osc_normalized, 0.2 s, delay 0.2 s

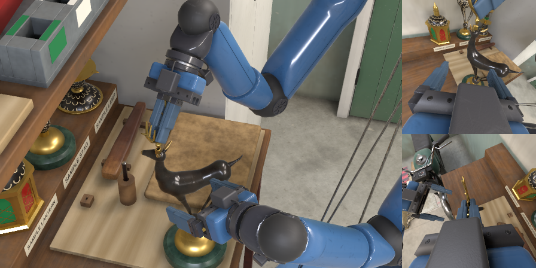R 594 31 368, 49 51 -71, 72 -69 0, 8. L 549 126 278, 39 -82 -41, -90 -43 0, 94. Base. Camera 741 825 1118, -20 -70 -68, -96 27 1

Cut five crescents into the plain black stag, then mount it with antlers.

[0.002, 0.000, -0.025, 0.000, 0.000, 0.000, 1.00, 0.000, 0.000, 0.000, 0.000, 0.000, 0.000, -0.99, 0.000, 0.000, 0.000]
